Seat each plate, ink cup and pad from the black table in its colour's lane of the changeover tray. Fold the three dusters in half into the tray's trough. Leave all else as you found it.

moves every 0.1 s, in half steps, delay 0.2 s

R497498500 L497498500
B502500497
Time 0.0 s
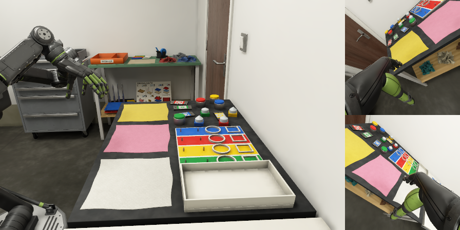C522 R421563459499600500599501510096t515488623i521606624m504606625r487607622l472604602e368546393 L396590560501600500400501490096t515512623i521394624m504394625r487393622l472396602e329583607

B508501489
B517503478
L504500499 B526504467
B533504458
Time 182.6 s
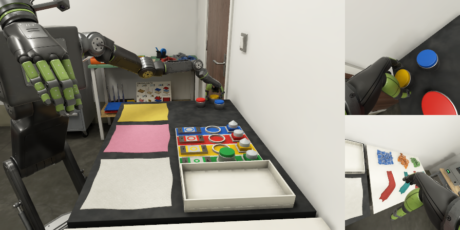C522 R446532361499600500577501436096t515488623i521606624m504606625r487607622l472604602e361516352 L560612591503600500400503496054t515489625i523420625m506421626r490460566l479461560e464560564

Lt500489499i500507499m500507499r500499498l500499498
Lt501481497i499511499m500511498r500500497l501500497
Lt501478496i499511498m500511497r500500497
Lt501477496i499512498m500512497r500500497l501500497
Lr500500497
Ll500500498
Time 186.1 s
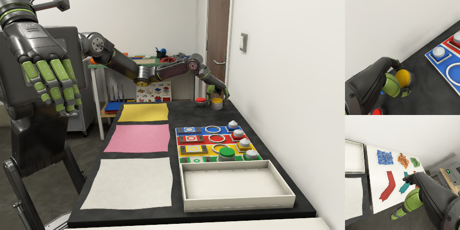C522 R446532361499600500577501436096t515488623i521606624m504606625r487607622l472604602e361516352 L553596525503600500400503496049t516486625i524422625m506423625r490457556l478458551e462571557

L487496433
L488494435
L488494435
L488496435
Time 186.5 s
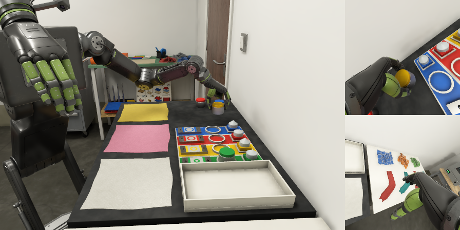C522 R446532361499600500577501436096t515488623i521606624m504606625r487607622l472604602e361516352 L551596510503600500400503496049t516486625i524422625m506423625r490457556l478458551e466573550

L488496432
L488496435499502498500
L488496435
L488496435
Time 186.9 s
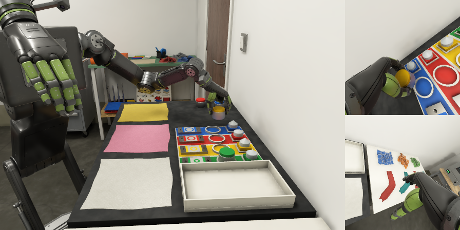C522 R446532361499600500577501436096t515488623i521606624m504606625r487607622l472604602e361516352 L550595498503600500400503496049t516486625i524422625m506423625r490457556l478458551e468575543

L488494435
L488496435
L488496432
L488496435
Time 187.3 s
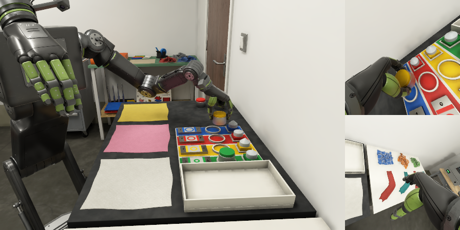C522 R446532361499600500577501436096t515488623i521606624m504606625r487607622l472604602e361516352 L548595481503600500400503497049t516486625i524422625m506423625r490457556l478458551e472577531

L488496435
L488496435
L488496435t501477496
L488498438
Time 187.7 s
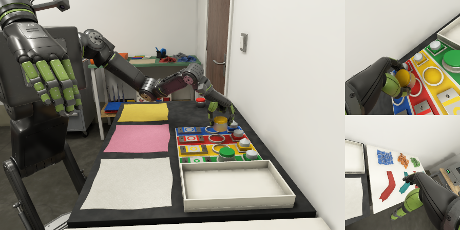C522 R446532360499600500577501436096t515488623i521606624m504606625r487607622l472604602e361516352 L546595467503600500400503497049t516486625i524422625m506423625r490457556l478458551e473577519

L488504442
L491516457e500496468
L495530476
L498536494
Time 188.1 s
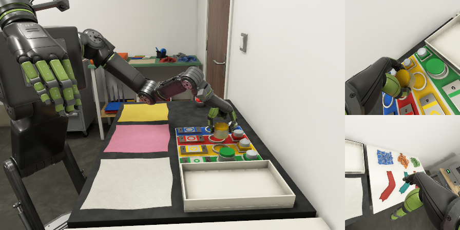C522 R446533360499600500577501436096t515488623i521606624m504606625r487607622l472604602e361516352 L545597453503600500400503497049t516486625i524422625m506423625r490457556l478458551e474577510

L497532500
L497518502
hold
hold
